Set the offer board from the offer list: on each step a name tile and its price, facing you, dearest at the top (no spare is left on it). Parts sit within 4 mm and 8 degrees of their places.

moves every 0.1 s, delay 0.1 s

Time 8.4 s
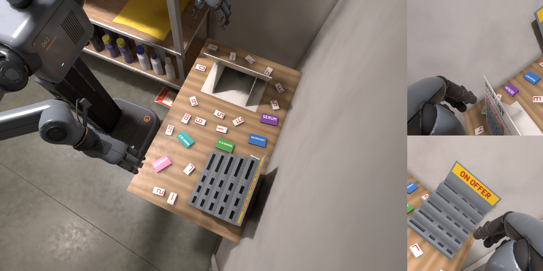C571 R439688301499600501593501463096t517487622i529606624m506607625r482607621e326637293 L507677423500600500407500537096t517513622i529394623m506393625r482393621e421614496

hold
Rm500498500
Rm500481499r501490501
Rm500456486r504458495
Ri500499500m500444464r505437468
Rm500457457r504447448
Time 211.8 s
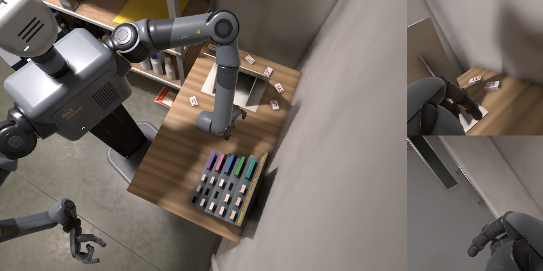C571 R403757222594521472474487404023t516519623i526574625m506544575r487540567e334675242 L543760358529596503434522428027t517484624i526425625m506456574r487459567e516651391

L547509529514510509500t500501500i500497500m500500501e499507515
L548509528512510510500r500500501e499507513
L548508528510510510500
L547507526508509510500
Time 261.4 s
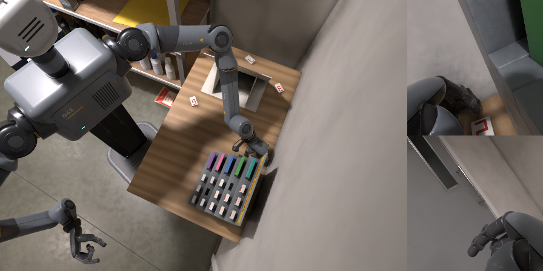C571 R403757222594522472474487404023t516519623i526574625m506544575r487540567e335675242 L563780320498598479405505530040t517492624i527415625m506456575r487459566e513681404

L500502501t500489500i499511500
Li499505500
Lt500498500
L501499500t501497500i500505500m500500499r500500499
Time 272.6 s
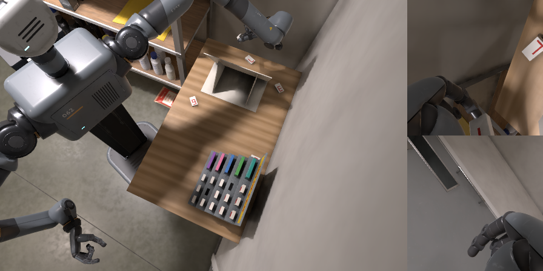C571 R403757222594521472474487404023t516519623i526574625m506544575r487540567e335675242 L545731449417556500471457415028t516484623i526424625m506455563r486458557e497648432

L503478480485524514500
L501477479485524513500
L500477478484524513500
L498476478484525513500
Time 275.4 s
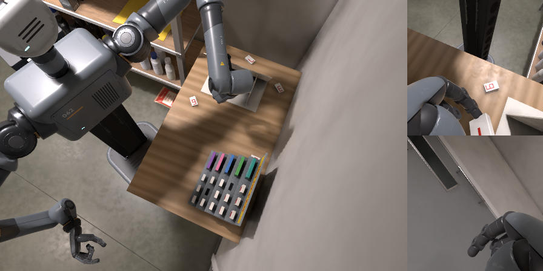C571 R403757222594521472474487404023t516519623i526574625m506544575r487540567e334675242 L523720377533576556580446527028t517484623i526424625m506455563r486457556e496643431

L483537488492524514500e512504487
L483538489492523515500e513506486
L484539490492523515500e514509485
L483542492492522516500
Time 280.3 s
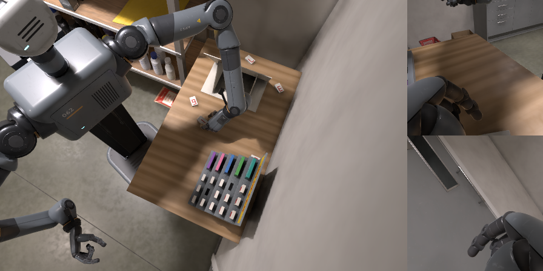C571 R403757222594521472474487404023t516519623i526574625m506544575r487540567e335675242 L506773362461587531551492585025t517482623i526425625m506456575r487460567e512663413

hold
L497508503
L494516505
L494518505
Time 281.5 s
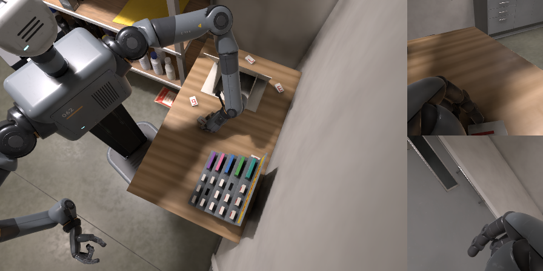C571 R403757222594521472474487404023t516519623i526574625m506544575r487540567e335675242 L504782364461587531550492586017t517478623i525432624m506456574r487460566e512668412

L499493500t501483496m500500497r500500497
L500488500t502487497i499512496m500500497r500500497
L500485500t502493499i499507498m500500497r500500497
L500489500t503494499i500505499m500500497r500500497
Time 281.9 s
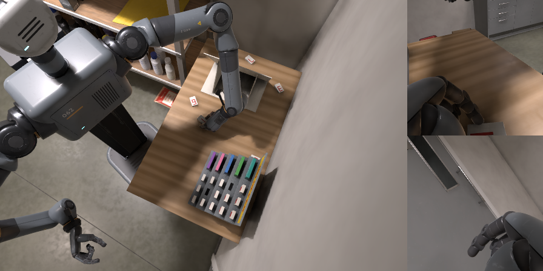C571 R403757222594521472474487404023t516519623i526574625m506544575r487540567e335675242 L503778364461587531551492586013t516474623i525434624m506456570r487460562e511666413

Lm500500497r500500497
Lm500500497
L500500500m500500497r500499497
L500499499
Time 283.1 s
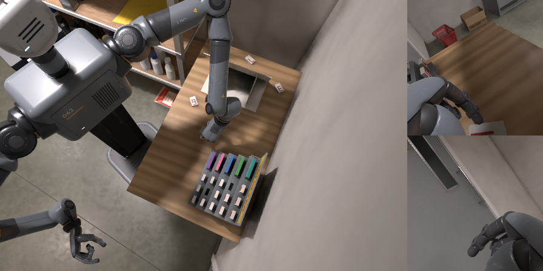C571 R403757222594521472474487404023t516519623i526574625m506544575r487540567e334675242 L507762342495597523546482587014t517475623i525433624m506455564r487458557e509654416

L511471456489499479500t502489498i499511497
L512470458488499479500t502487497i499512496
L514468461488498479500t503486496i499514495
L515467463487497480500t503484496i499515495
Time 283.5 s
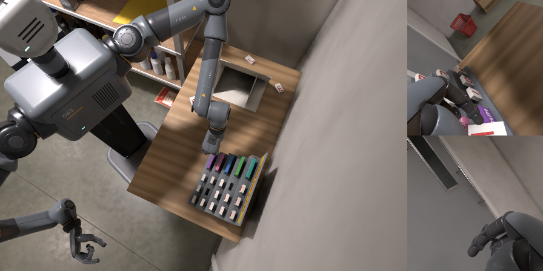C571 R403757222594521472474487404023t516519623i526574625m506544575r487540567e334675242 L513750323525596509539482590013t517474623i525434624m506455564r486457557e509651416

L516466465486497480500
L516466466486497480500
L515469466484497480500
L514474466483498480500e506515492
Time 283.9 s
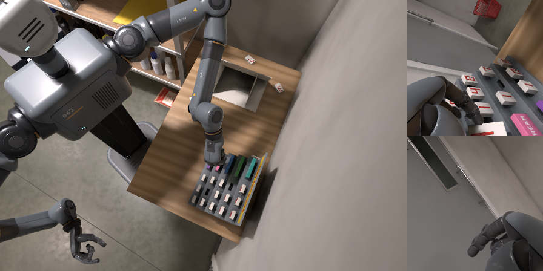C571 R403757222594521472474487404023t516519623i526574625m506544575r487540567e334675242 L520734307552585492531490595013t517474623i525434624m506455564r486457557e510654415

L512483467482499482500
L509492469482499483500
L508503473483499486500
L508510477485500488500
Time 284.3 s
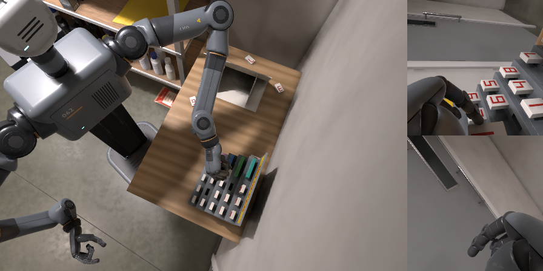C571 R403757222593521472474487404023t516519623i526574625m506544575r487540567e335675242 L525727292571565473529508596013t517474623i525434624m506455564r486457557e513663411

L509516483488500491500
L509520488492500494500
L507518492495500497500t503487497i499512496
L506514495t503488498i499511497
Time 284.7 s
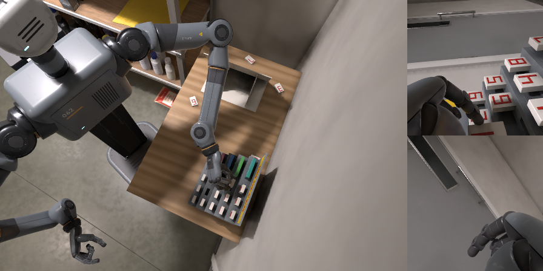C571 R403757222593522472474487404023t516519623i526574625m506544575r487540567e335675242 L528734285578552465530519594013t517474623i525434624m506455564r486457557e513678406

L503509498499500499500t503494499i500505499
hold
hold
hold
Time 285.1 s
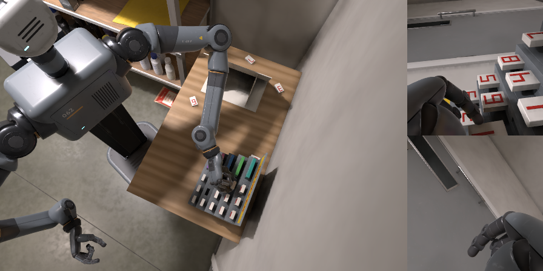C571 R403757222594521472474487404023t516519623i526574625m506544575r487540567e335675242 L530736284578550464530520593014t518475623i525433624m506455564r486457557e512682405

L498501501500500498500
L496503501501500496500e501500497
L496506501
L498506500
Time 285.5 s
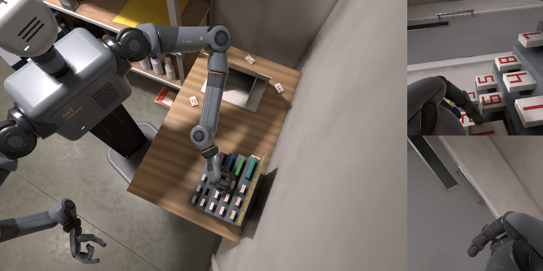C571 R403757222594521472474487404023t516519623i526574625m506544575r487540567e335675242 L529737284580548464531518593014t518475623i525433625m506455564r486457557e512683405

L500506500
L501505500t500494499
L500505500
L500504500
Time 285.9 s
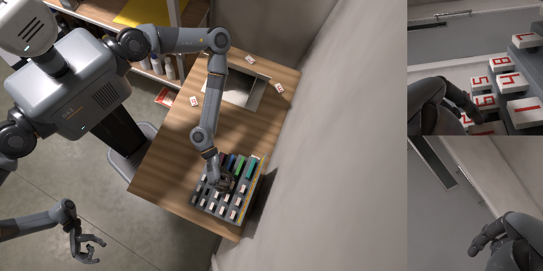C571 R403757222594521472474487404023t516519623i526574625m506544575r487540567e335675242 L529740284580548464531518593014t518475623i525433624m506455564r486457557e512684404

Lt500492498i499508498
L500501500
hold
hold
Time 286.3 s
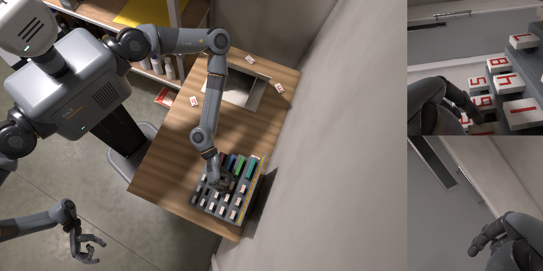C571 R403757222594521472474487404023t516519623i526574625m506544575r487540567e335675242 L528741284580548464531518593014t517474623i525433624m506455564r486457557e512685404

L500502501
L500505501
L500505500t502493499
L500504500t502495499i500506498
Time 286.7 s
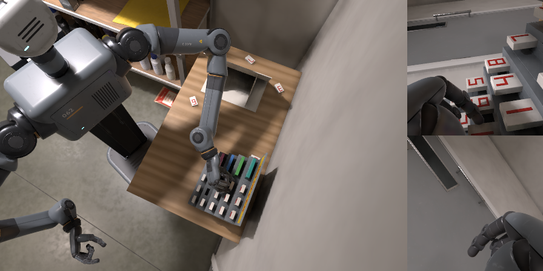C571 R403757222594521472474487404023t516519623i526574625m506544575r487540567e335675242 L528742284580548464531518593014t517474623i525433624m506455564r486457557e512685404

L500502501t501498500i500502500
L500500502t499500500i500499500
L500498501t499501500i500498500
L500497501t499502500i500498500
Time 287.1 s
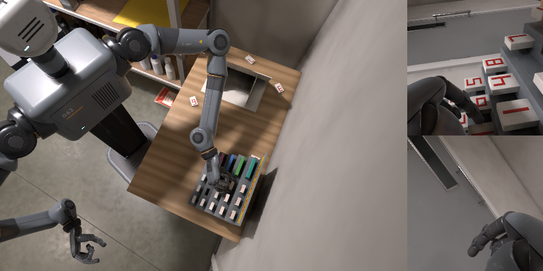C571 R403757222594521472474487404023t516519623i526574625m506544575r487540567e335675242 L528743284580548464531518593016t517475623i525432625m506455564r486457557e512686404

L495493503t500503500i500498500
L488488505
L482483508501501499500t500502500m500501503r500501502
L477478511502502498500t500497500i500502500m500501511r500503510
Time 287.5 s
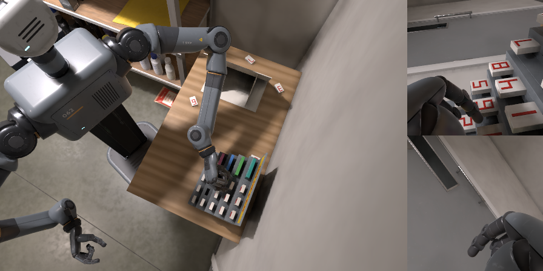C571 R403757222594521472474487404023t516519623i526574625m506544575r487540567e335675242 L525739286580548464531518593019t517478623i526430625m506455564r486457557e512684405

L475473516506504495500t500495500i499504500m500501511e501476513
L476471520510507491500e501467513
L482475522514509485500t500496500i499504500
L489480522517511481500t500496500i499504500
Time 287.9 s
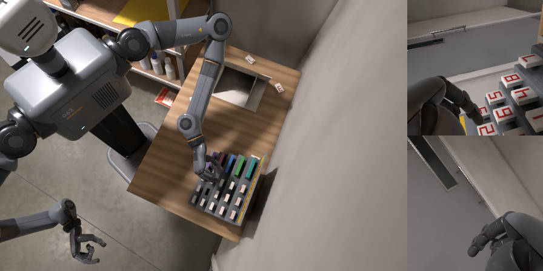C571 R403757222594521472474487404023t516519623i526574625m506544575r487540567e335675242 L515728293582544463540504592013t517473623i525433625m506456575r487460566e512674410

L497486521518512479500i499504500
L503491520518513478500t500496500i499504500
L507496518517513478500t500496500i499505500
L510499516517513478500t500496500
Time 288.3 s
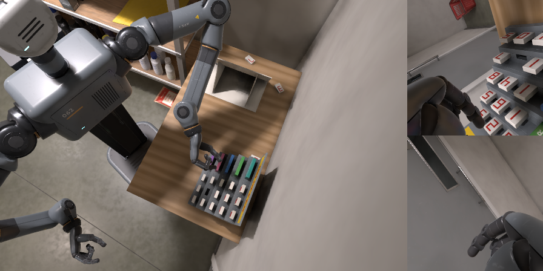C571 R403757222594521472474487404023t516519623i526574625m506544575r487540567e334675242 L514722302586527457551466579006t517469623i525438625m506456575r487460566e510663417

L512502515517514477500t500496500i499505500
L513503515517515477500t500496500i500504500
L515505514517515478500t500498499i500502499
L516506513516515478500t501492498i500508497m500500498r500500499
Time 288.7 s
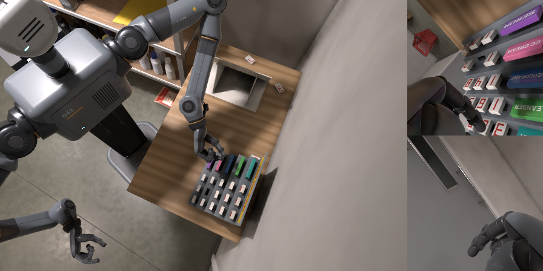C571 R403757222594521472474487404023t516519623i526574625m506544575r487540567e334675242 L519722308582511443548432556000t517465623i524443625m506456575r487460566e507657422

L517507513516515478500t500499500i500502500m500501500r500499500
L517509512516516479500t501494498i500506498m500500499r500500499
L517510511516517479500t501490497i499510496m500500497r500500497
L517509511516517479500t499502501i500497501m500500501r500500501
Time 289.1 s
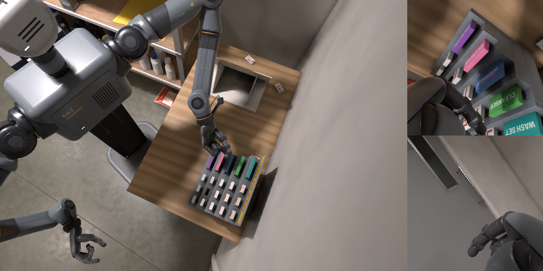C571 R403757222594521472474487404023t516519623i526574625m506544575r487540567e334675242 L526725313568503427532409526000t517460622i524448623m506456574r487460566e504654425

L517510511516517479500t500499500i500501500m500500501r500500501
L518512510515518480500t501494498i499506498m500500499r500500499
L519512509515518480500t500502501i500497501m500500501r500500501
L519513509516519480500
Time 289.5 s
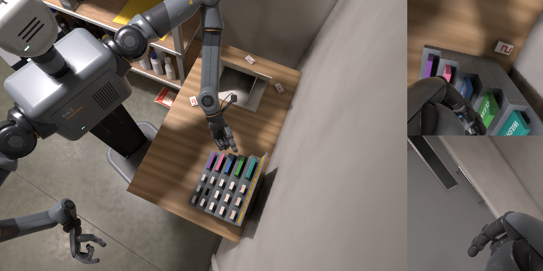C571 R403757222594521472474487404023t516519623i526574625m506544575r487540567e334675242 L533730316548503412505400499000t517460622i524449623m506456573r487460565e503652427

L518514508516519480500e503496495
L518514508515519481500
L518514507515520482500
L518516507516520482500
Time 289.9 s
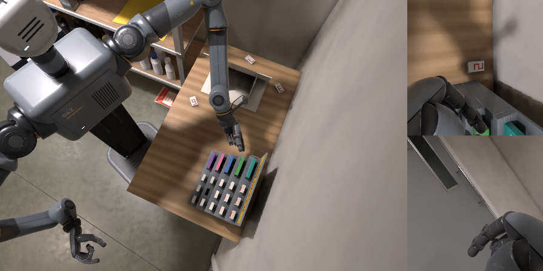C571 R403757222594521472474487404023t516519623i526574625m506544575r487540567e335675242 L540736320524515404473406479000t516463624i524444625m506456575r487460567e504651425

L518516506515520482500
L518516506515520482500
L518517505515520482500
L518517505516520483500
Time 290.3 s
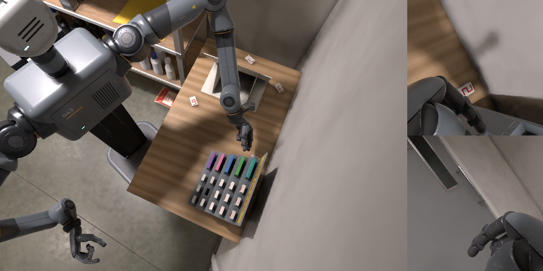C571 R403757222594521472474487404023t516519623i526574625m506544575r487540567e335675242 L547743322501533406442423472000t516463624i524444625m506456575r487460567e506651422

L517517504516520483500
L517517503516521483500
L517519502516520483500
L518519501515520484500
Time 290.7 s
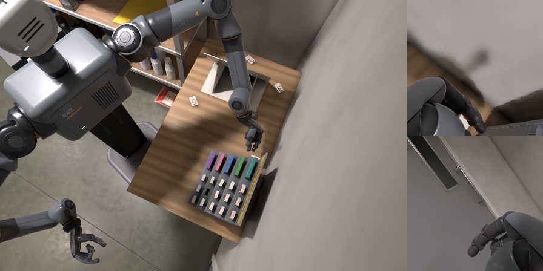C571 R403757222594521472474487404023t516519623i526574625m506544575r487540567e335675242 L554752324485557419417448479000t516463624i524444625m506456575r487460567e510651414

L517518499515518485500
L515519499514516486500
L514516497512514487500
L511517497511512489500
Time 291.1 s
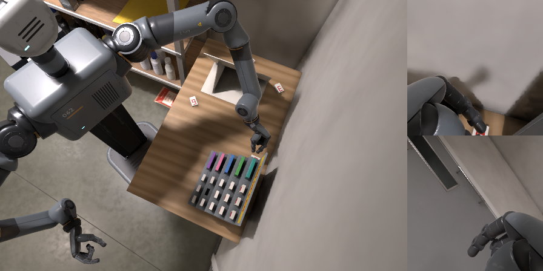C571 R403757222593522472474487404023t516519623i526574625m506544575r487540567e335675242 L561760324481576438405471494000t516463624i524444625m506456575r487460567e514653404

L510515496509510490500
L508516496508508492500
L505515496506505495500
L503513496503502496500
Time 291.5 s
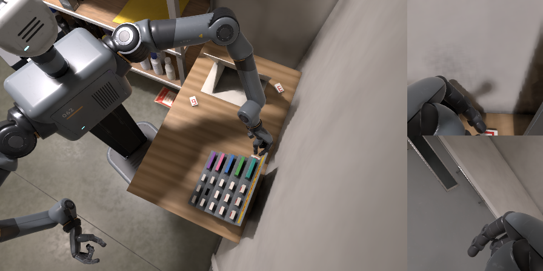C571 R403757222593521472474487404023t516519623i526574625m506544575r487540567e335675242 L564768323483585451401484505000t516463624i524444625m506456575r487460567e516655394

L501508498502501498500
hold
hold
hold
L499508498499500500500
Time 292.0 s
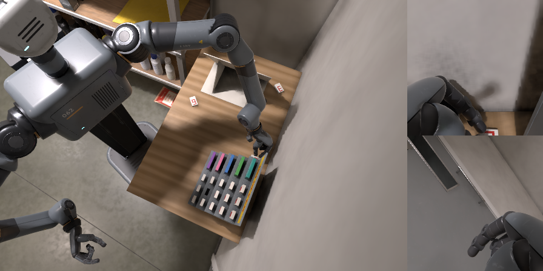C571 R403757222594521472474487404023t516519623i526574625m506544575r487540567e335675242 L565770322485587453401486506000t516463624i524444625m506456575r487460567e517656389

L498516495498499500500
L498519495
L499515495
L499511498
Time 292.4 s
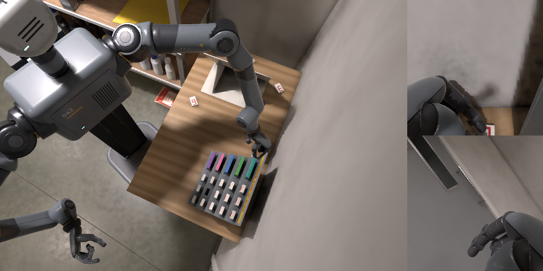C571 R403757222594521472474487404023t516519623i526574625m506544575r487540567e335675242 L564775320485586451401486506000t516463624i524444625m506456575r487460567e517661388

L499507499
L498504504
L497504507
L496504514
